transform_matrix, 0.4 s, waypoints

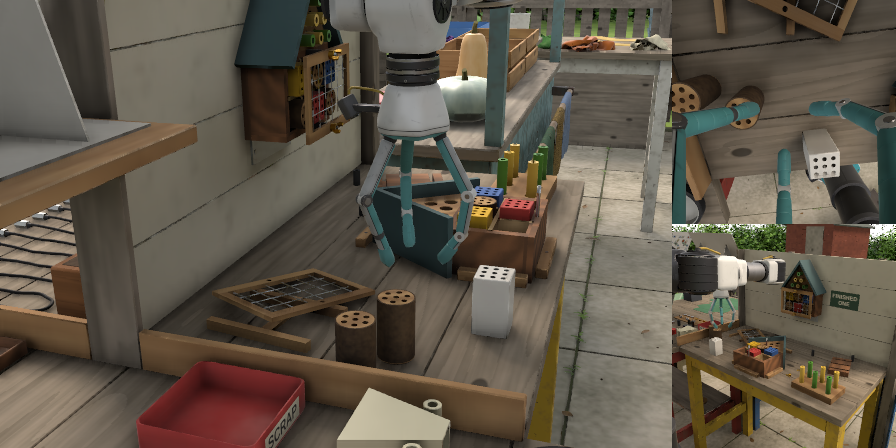R 565 -29 969, -2 -1 -100, -89 -46 2, 61, tips 0 -37 199, 32 19 199, -32 19 200. Base. Camera 738 821 1310, -9 -94 -34, -99 10 -2
matrix: 0.456 -0.889 -0.020 0.565 -0.890 -0.456 -0.012 -0.029 0.001 0.024 -1.000 0.969; gripper: 0.061; thumb: 0.000 -0.037 0.199; index: 0.032 0.019 0.199; middle: -0.032 0.019 0.200
base: 0.000 0.000 0.000

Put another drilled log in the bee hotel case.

matrix: 0.332 -0.943 -0.002 0.594 -0.943 -0.332 -0.002 0.016 0.001 0.003 -1.000 0.955; gripper: 0.060; thumb: 0.000 -0.035 0.199; index: 0.033 0.019 0.199
